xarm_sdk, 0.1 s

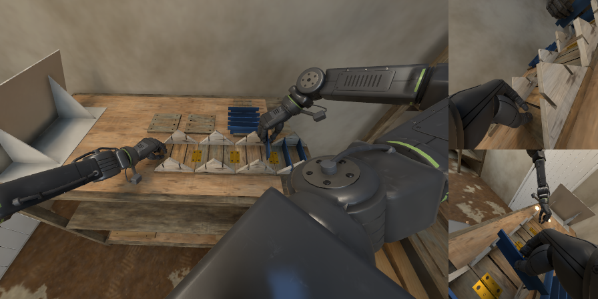R 276 -421 115, -5 5 -100, 57 82 1, 0, tips 13 33 104, 18 47 105, 3 44 105, -11 40 102, -23 42 91. L 534 -162 37, 10 -41 -91, -22 88 -42, 0, tips 13 -30 105, 13 -49 105, 5 -37 62, -8 -34 56, -18 -33 50. Base. Head -44 50. Camera 105 -56 526, 46 -44 -77, -70 -72 0
right.set_servo_cartesian([276.0, -420.5, 114.8, 179.2, -4.1, 145.1])
right.set_gripper_position(0)
right.move_thumb(13.0, 33.1, 104.4)
right.move_index(17.6, 47.0, 105.1)
right.move_middle(3.1, 43.7, 105.2)
right.move_ring(-10.7, 40.0, 102.4)
right.move_little(-23.0, 41.6, 91.3)
left.set_servo_cartesian([534.5, -162.5, 37.3, -154.9, 0.0, -166.0])
left.set_gripper_position(0)
left.move_thumb(12.8, -30.5, 104.7)
left.move_index(13.3, -48.7, 105.1)
left.move_middle(5.4, -36.6, 62.4)
left.move_ring(-8.2, -33.6, 55.6)
left.move_little(-18.1, -32.6, 50.1)
base.move(0.0, 0.0, 0.0)
head.move(-44.3, 50.4)

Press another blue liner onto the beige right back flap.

right.set_servo_cartesian([276.1, -420.1, 109.1, 179.4, -4.2, 145.1])
right.move_thumb(11.0, 43.1, 100.4)
right.move_index(16.8, 41.3, 102.8)
right.move_middle(3.3, 40.9, 103.9)
right.move_ring(-10.3, 38.9, 101.6)
right.move_little(-22.9, 41.5, 91.3)
left.set_servo_cartesian([535.0, -162.6, 32.6, -155.1, 0.1, -166.0])
left.set_gripper_position(125)
left.move_thumb(9.9, -18.9, 106.3)
left.move_index(13.0, -48.7, 105.4)
left.move_middle(4.9, -36.5, 62.3)
left.move_ring(-8.3, -33.7, 55.9)
left.move_little(-17.9, -32.6, 50.1)
base.move(0.0, -0.1, 0.0)
